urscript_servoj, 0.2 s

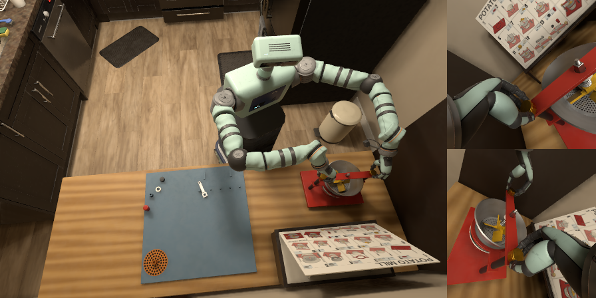R joints 101 41 -68 90 97 -82 67, 564 15 209, 0 0 -100, 86 51 0, 18, tips 13 23 104, 17 56 105, 4 52 105. L joints 94 62 -68 78 104 -74 43, 654 225 210, 0 0 -100, -96 29 0, 17, tips 13 -21 104, 21 -53 106, 3 -49 105. Torso joints 228. Base. Camera 665 -517 1207, -38 19 -90, 46 89 -1
servoj([1.7591, 0.7124, -1.1919, 1.5734, 1.6896, -1.4230, 1.1744]) # right
rq_move(197) # right
set_thumb([0.013, 0.023, 0.104]) # right
set_index([0.017, 0.056, 0.105]) # right
set_middle([0.004, 0.052, 0.105]) # right
servoj([1.6344, 1.0841, -1.1884, 1.3586, 1.8221, -1.2942, 0.7512]) # left
rq_move(201) # left
set_thumb([0.013, -0.021, 0.104]) # left
set_index([0.021, -0.053, 0.106]) # left
set_middle([0.003, -0.049, 0.105]) # left
set_torso([0.228])
set_base([0.000, 0.000, 0.0000])

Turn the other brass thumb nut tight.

servoj([1.7820, 0.7066, -1.2172, 1.5821, 1.6781, -1.4514, 1.2781]) # right
rq_move(248) # right
set_thumb([0.017, 0.058, 0.087]) # right
set_index([0.017, 0.033, 0.096]) # right
set_middle([0.004, 0.041, 0.100]) # right
servoj([1.6188, 1.0810, -1.1622, 1.3385, 1.8634, -1.2902, 0.6488]) # left
rq_move(249) # left
set_thumb([0.017, -0.057, 0.087]) # left
set_index([0.016, -0.027, 0.093]) # left
set_middle([0.004, -0.039, 0.100]) # left
set_base([0.000, 0.000, -0.0003])
